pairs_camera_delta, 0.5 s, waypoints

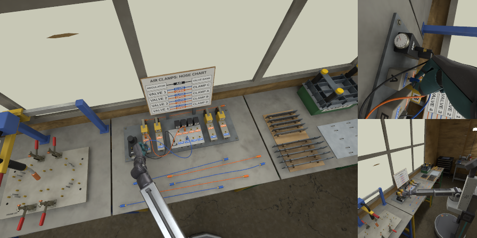R -212 177 1137, 47 -28 84, -82 -48 30, 0, tips 14 42 122, 16 63 122, 7 33 71, -8 29 64, -17 30 57. Base. Camera 1165, -2 -47 -88

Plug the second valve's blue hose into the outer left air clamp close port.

position x=+3 y=+9 z=+10 rotation rx=+0.4 ry=+0.4 rz=-0.3 thumb thumb_x=+4 thumb_y=+27 thumb_z=-13 index index_x=+5 index_y=-28 index_z=-10 middle middle_x=+0 middle_y=+0 middle_z=-1 ring ring_x=+0 ring_y=+0 ring_z=-1 little little_x=+1 little_y=+0 little_z=+1 | base forward=+0 left=+0 turn_left=+0.0
